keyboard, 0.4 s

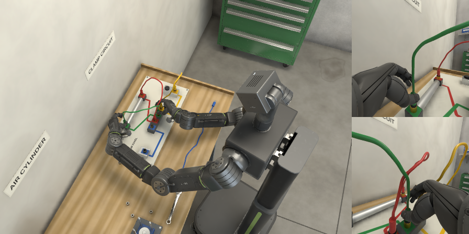R -108 1503 967, -72 67 17, -10 -35 93, 26, tips 13 20 104, 20 58 105, 5 59 105, -8 35 53, -18 33 48. L -277 1502 905, 39 67 64, 59 35 -73, 25, tips 12 -19 104, 20 -57 105, 5 -58 105, -8 -34 55, -18 -33 48. Base. Camera 1600, -1 85 52, 100 1 0

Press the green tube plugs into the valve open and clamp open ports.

R> d36 r12 s3 k1 q1 x3 thumb 0 1 0 middle 0 -2 0 ring 0 -1 1 little 0 0 1 L> a14 r12 s30 k1 q2 l1 x3 thumb -1 -1 0 middle 0 1 0
